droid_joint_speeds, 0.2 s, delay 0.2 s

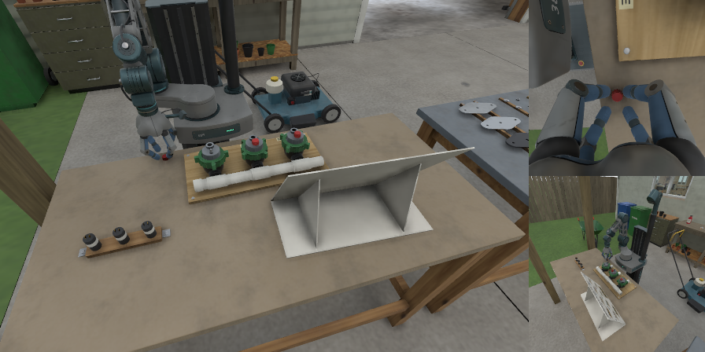R joints 115 -114 0 141 0 39 49, 232 -155 36, 0 0 -100, 65 -76 0, 37, tips 0 -28 157, 28 0 157, 0 28 158, -28 0 157. Torso joints 583. Base. Camera 1021 -12 647, -67 19 -72, 28 96 -1

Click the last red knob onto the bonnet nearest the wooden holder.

[0.25, -0.11, 0.24, -0.17, -0.05, -0.03, 0.59, 0.83, 0.000, 0.005, 0.000, 0.000, 0.000, 0.000, 0.000, -0.006, 0.003, 0.000, 0.000, 0.000, 0.000, 0.000, 0.000, 0.00]
